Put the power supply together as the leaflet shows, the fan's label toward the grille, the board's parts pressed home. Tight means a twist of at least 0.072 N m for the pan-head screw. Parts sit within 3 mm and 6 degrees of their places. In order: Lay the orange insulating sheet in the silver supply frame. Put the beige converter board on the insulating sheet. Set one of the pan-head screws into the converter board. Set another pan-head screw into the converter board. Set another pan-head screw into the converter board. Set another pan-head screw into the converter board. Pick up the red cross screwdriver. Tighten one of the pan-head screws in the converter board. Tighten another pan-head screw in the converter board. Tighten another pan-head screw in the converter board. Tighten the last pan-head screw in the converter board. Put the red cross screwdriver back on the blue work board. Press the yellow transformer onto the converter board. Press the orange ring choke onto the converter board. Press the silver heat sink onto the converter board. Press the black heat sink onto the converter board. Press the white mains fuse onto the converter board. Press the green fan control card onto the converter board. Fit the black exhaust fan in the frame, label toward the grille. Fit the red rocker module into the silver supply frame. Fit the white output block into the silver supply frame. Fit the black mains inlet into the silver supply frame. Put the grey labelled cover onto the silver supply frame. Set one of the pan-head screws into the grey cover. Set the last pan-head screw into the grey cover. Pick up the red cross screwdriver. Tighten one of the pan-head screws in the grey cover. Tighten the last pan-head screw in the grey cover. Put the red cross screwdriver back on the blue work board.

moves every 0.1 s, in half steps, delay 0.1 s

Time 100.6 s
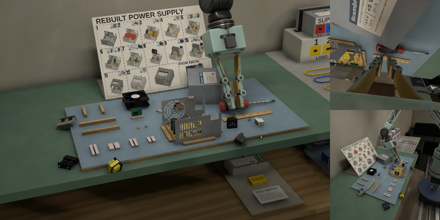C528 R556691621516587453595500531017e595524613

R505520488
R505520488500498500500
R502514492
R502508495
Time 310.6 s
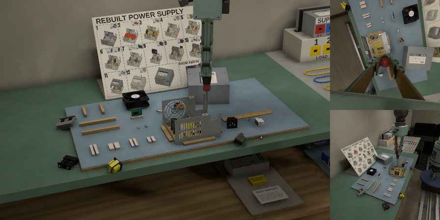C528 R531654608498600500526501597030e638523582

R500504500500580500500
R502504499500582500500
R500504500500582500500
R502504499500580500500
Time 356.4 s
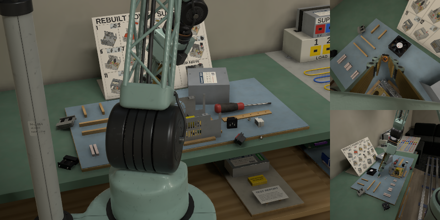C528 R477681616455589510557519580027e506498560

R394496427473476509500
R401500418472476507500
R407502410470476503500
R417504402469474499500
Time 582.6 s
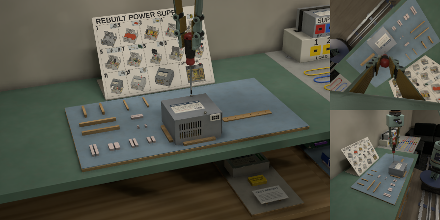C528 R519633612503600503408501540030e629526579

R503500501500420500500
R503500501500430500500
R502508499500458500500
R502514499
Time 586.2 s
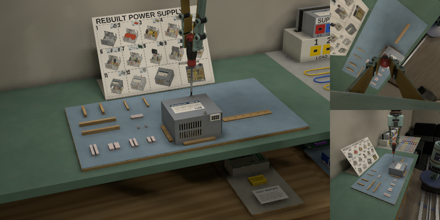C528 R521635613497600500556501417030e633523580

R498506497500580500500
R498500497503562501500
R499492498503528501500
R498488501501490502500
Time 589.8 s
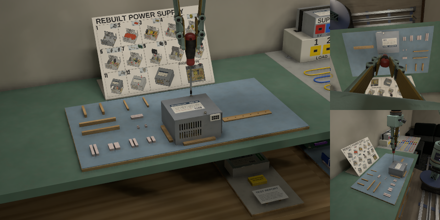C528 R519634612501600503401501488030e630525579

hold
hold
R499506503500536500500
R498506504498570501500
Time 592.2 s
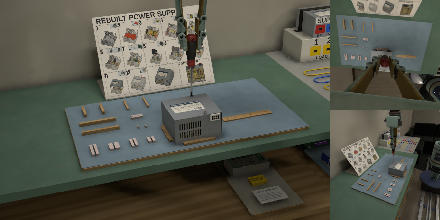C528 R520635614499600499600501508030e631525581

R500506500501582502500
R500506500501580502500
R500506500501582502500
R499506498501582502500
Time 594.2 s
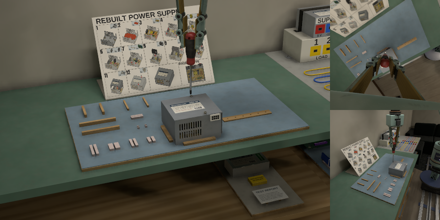C528 R520633613498600500597502477030e632524581

R497500502500420500500
R498500501500422500500
R498500501500422500500
R498500501500422500500
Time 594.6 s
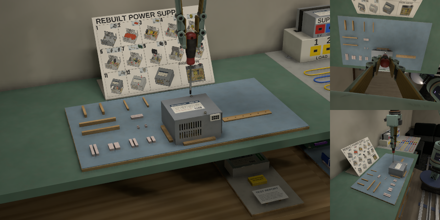C528 R519634614498600499593502538030e631525581

R498500501500422500500
R498500501500422500500
R497500499502422499500
R497500499502420499500
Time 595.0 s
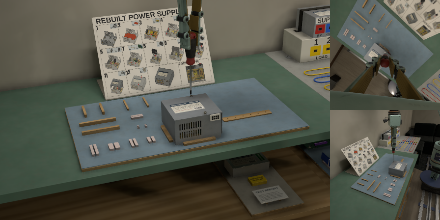C528 R519634614500600498555502583030e630526582

R499500498500418500500
R499500498500418500500
R498498497500420500500
R498498497500420500500
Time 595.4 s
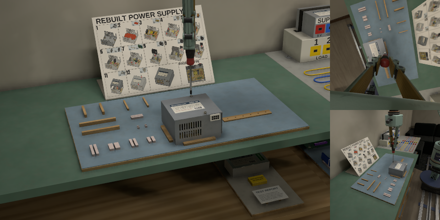C528 R519634613501600499496501600030e629527581

R499500498500418500500
R501500497500418500500
R501500497500420500500
R501498497500420500500
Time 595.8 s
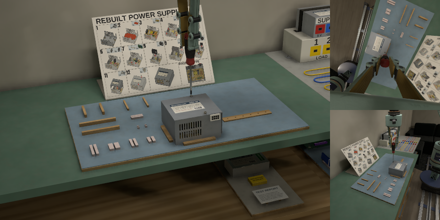C528 R519634613502600499438502578030e629527581

R501500497500418500500
R501500497500418500500
R501500497500418500500
R501498497500418500500
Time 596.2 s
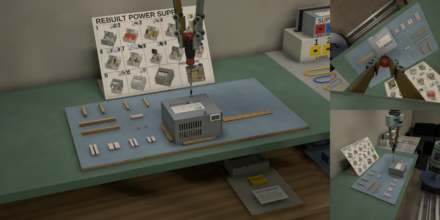C528 R519634612502600500404502526030e629527580

R502500499500428500500
R503508501500456500500
R502516499
R500512500
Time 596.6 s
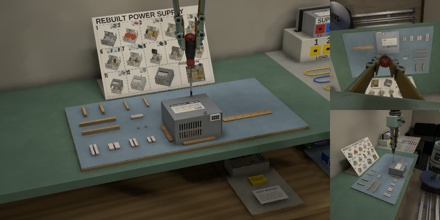C528 R519635612501600501400502492030e629526580

hold
hold
R498506501500536500500
R498506501500570500500
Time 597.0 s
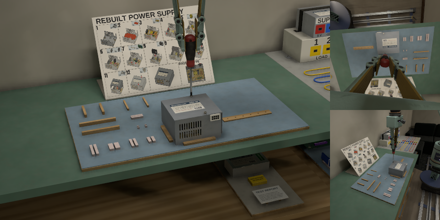C528 R519635612502600501400502502030e629527580

R499506503500582500500
R499506503500584500500
R499506503500584500500
R498506501500568500500
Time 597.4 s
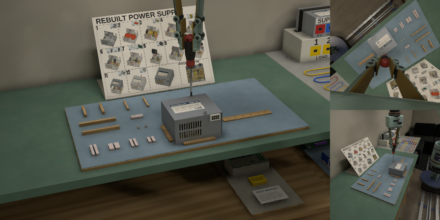C528 R519635613502600499420502560030e628527581

R500506500501546502500
R500506500501534502500
R498506501500528500500
R498506501500528500500
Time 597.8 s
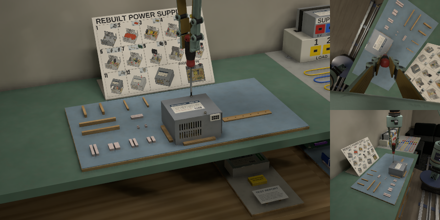C528 R519635613502600499440502580030e629527581

R498506501500528500500
R500506500501528502500
R498506501500528500500
R500506500501540502500
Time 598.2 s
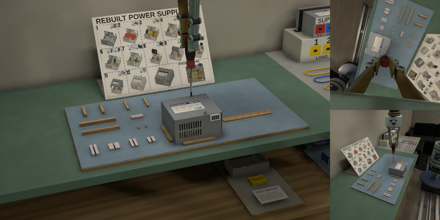C528 R519635613501600499458501591030e628528581

R499506503501562502500
R501506502501576502500
R499506503500580500500
R501506502501582502500
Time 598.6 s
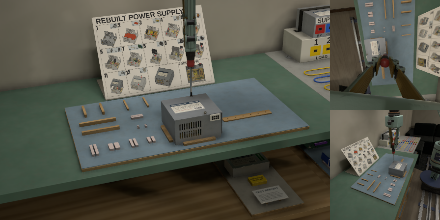C528 R519635613501600499509501600030e629527582

R501506502501582502500
R501506502501580502500
R499506503500580500500
R501506502500576500500
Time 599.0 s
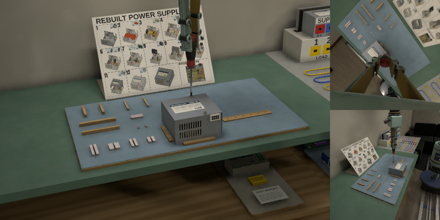C528 R519635613500600499564501576030e630526581

R501506502501556502500
R501506502501538502500
R499506503500528500500
R499506503500528500500
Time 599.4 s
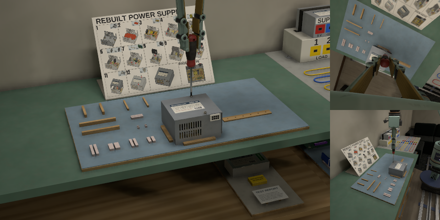C528 R520635614500600499586501552030e630526582

R501506502501528502500
R500506500501528502500
R500506500501528502500
R500506500501528502500
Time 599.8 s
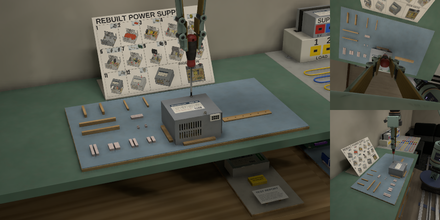C528 R520635614499600499594501533030e631525581

R501506502501542502500
R501506502500564500500
R501506502500578500500
R502506499501580502500
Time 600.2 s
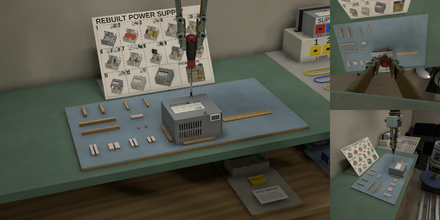C528 R520635614499600499600501490030e632524581

R502506499503582501500
R500506500502582499500
R500506500500580500500
R500506500501580502500
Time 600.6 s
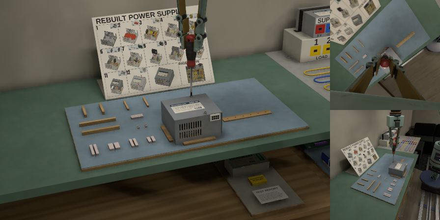C528 R520635613499600500576501435030e632524580

R499506498503580501500
R499506498502580499500
R499506498500582500500
R500502500501564502500
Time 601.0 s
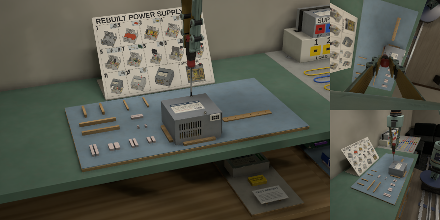C528 R520635613499600501525501403030e631524580

R500494500503530501500
R500488500502490499500
R501490502502452499500
R501496502500430500500
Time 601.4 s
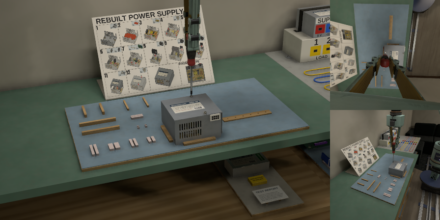C528 R521634613499600502530502404030e632524580

R499500503500424500500
R499500503500422500500
R499500503500422500500
R499498503500424500500
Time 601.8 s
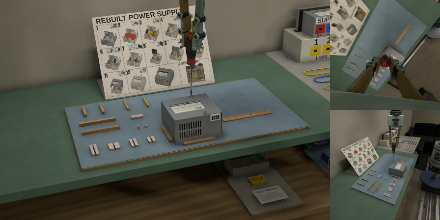C528 R520634613499600501578502438030e632523580

R498498501500424500500
R498500501500422500500
R498500501500422500500
R498500501500422500500
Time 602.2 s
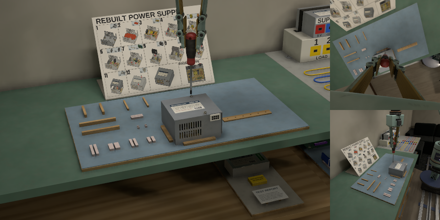C528 R520634614498600500600502492030e632524581

R498500501500422500500
R497500502500422500500
R497500502500420500500
R498500501499420498500
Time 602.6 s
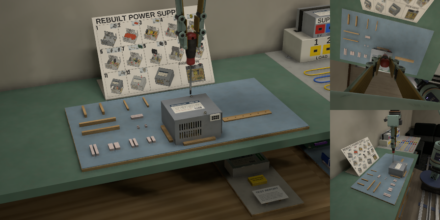C528 R519634614498600499586502551030e631525581

R499500498500420500500
R497500499500420500500
R499498498502418499500
R497500499502418499500
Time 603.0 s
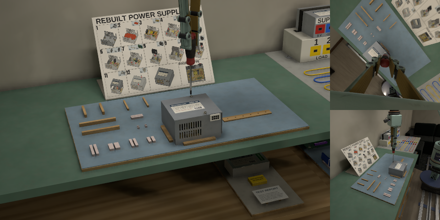C528 R519634614500600499541501591030e630526581

R499500498500420500500
R499502498500428500500
R499508498500458500500
R500514500
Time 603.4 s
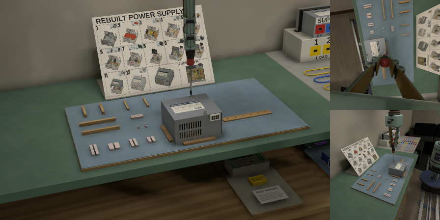C528 R519635613501600499492501600030e629527581

R500512500
hold
hold
R501506502501528502500
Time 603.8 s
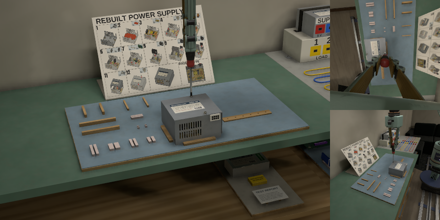C528 R519635613501600499492501600030e629527581

R503506501501556502500
R503506501501568502500
R501506502500570500500
R501506502500570500500
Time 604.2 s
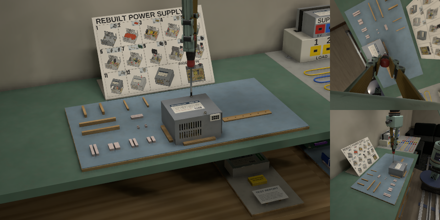C528 R519635613500600499538501593030e630526581

R501506502500568500500
R501506502500568500500
R501506502500568500500
R503506501501570502500
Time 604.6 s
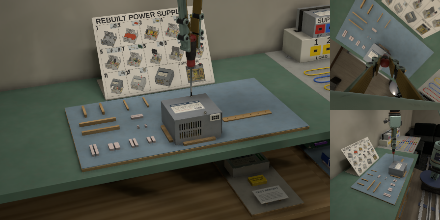C528 R520635614499600499578501562030e631525581

R503506501501570502500
R501506502500568500500
R500506500500568500500
R500506500500570500500
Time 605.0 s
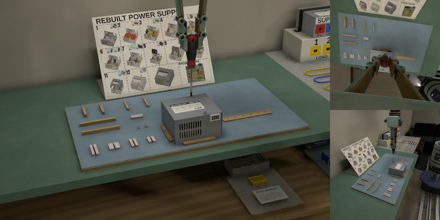C528 R520635614499600499599501515030e632524581

R502506499502568499500
R500506500500568500500
R502506499501570502500
R502506499500568500500
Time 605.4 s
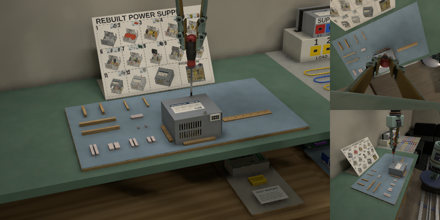C528 R521635613498600500593502464030e632524580

R500506500502568499500
R500506500502570499500
R502506499502570499500
R502506499502570499500
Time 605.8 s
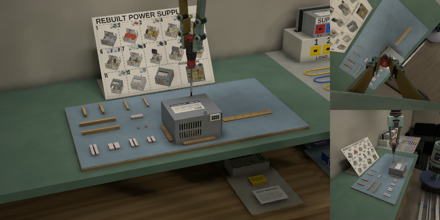C528 R521635613499600501564501423030e632524580

R501506497502570499500
R499506498502572499500
R499506498502566499500
R500502500502542499500
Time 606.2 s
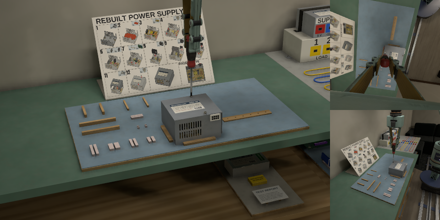C528 R520635612499600501520501402030e631524580

R500500500500490500500
hold
hold
hold
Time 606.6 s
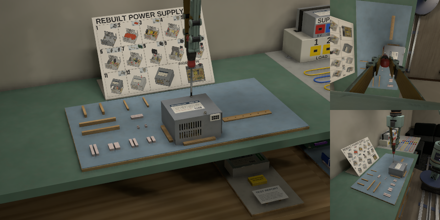C528 R521635613499600501524501403030e632524580

hold
R498502501500522500500
R498504501500540500500
R499504503500530500500
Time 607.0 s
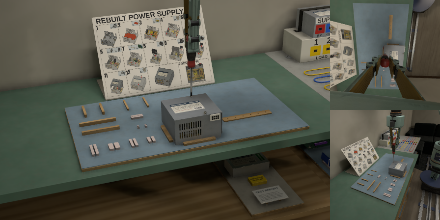C528 R520635612500600501510501401030e631525580

R501504502
hold
hold
R500504500502500499500
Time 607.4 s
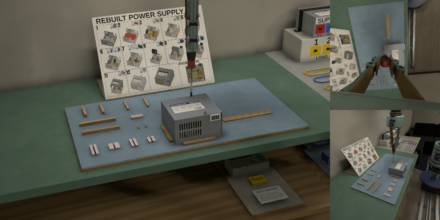C528 R520635613500600501506501400030e631524580

R500504500502498499500
R500502500502494499500
R501500502503492498500
R501492502
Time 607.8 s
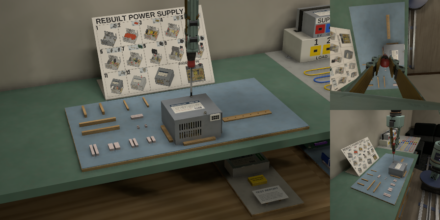C528 R520635612500600501510501400030e631524580

R501484502502496499500
R500476500502484499500
R500476496500468500500
R502482495500454500500
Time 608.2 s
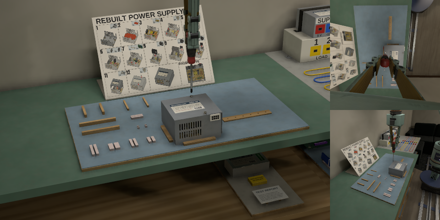C528 R520631612500600502523502403030e632524579

R503490494500444500500
R502496492500440500500
R502496492500440500500
R502496492499440498500
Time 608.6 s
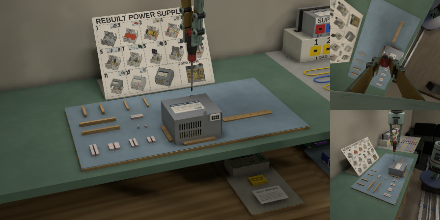C528 R521630611499600502563502422030e633522578

R502498492499440498500
R502498492500440500500
R502498492500440500500
R504498491500440500500
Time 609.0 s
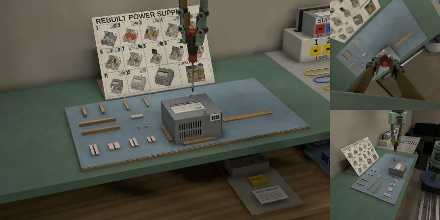C528 R521629609499600502591502459030e634521577

R504500491499440498500
R504498491499440498500
R501500490499440498500
R503500489500440500500
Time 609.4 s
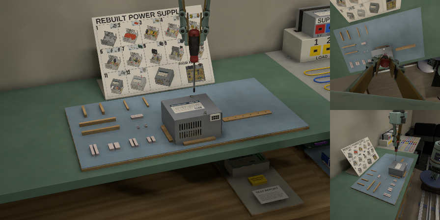C528 R522629607499600501600501504030e635520576

R503500489500440500500
R505498488500440500500
R503500489499440498500
R503498489499440498500
